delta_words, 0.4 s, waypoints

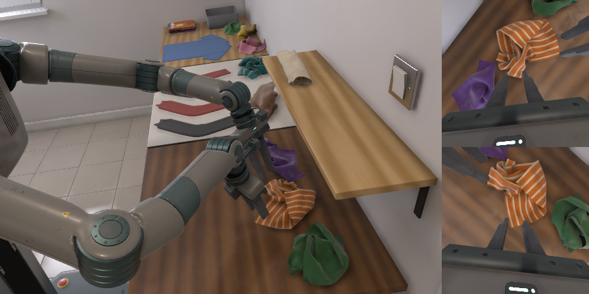R 26 717 726, 27 94 21, 61 0 -79, 36. L 64 708 876, 29 93 -24, -64 0 -77, 36. Base. Camera 1528, -6 56 82, 99 11 0

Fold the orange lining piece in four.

R right 7 down 6 away 8 tipnear 2 cw 5 tipleft 2 L right 6 down 10 near 12 tipaway 1 ccw 2 tipleft 1 B500500500
